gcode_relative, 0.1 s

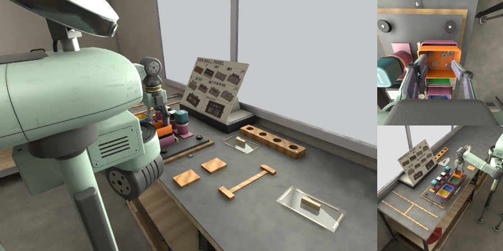R 453 339 124, 0 0 -100, -100 0 0, 59. Base. Camera 97 -482 514, 48 77 -42, 83 -55 -7

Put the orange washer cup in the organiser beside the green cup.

G91 G1 X0.3 Y0.3 Z-2.1 A0.1 B-0.2 C-0.3 S59.3
